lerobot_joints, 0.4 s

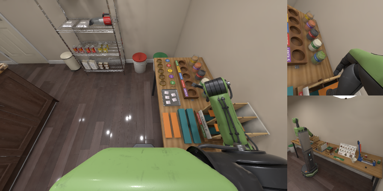R joints 6 40 128 -113 45, 417 -403 307, -11 -24 -96, 69 -71 10, 22, tips 15 21 124, 15 73 125, 7 43 74, -10 40 66. Torso joints 922. Base. Head 0 58. Camera 119 0 803, 53 0 -85, 0 -100 0
{"j1.pos": 6.0, "j2.pos": 39.9, "j3.pos": 127.7, "j4.pos": -113.3, "j5.pos": 44.6, "grip.pos": 23, "thumb_x.pos": 15.5, "thumb_y.pos": 20.8, "thumb_z.pos": 124.3, "index_x.pos": 15.4, "index_y.pos": 73.3, "index_z.pos": 125.4, "middle_x.pos": 6.6, "middle_y.pos": 43.2, "middle_z.pos": 74.0, "ring_x.pos": -9.8, "ring_y.pos": 40.3, "ring_z.pos": 65.8, "t1.pos": 922.2, "forward.pos": 0.0, "left.pos": 0.0, "turn_left.pos": 0.0, "pan.pos": 0.0, "tilt.pos": 57.9}

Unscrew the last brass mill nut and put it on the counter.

{"j1.pos": 5.9, "j2.pos": 40.2, "j3.pos": 127.8, "j4.pos": -113.2, "j5.pos": 44.8, "grip.pos": 24, "thumb_x.pos": 15.6, "thumb_y.pos": 20.8, "thumb_z.pos": 124.3, "index_x.pos": 15.4, "index_y.pos": 72.3, "index_z.pos": 125.4, "middle_x.pos": 6.6, "middle_y.pos": 43.3, "middle_z.pos": 74.1, "ring_x.pos": -9.8, "ring_y.pos": 40.7, "ring_z.pos": 66.1, "t1.pos": 922.2, "forward.pos": 0.2, "left.pos": 0.0, "turn_left.pos": -4.0, "pan.pos": 0.0, "tilt.pos": 57.9}
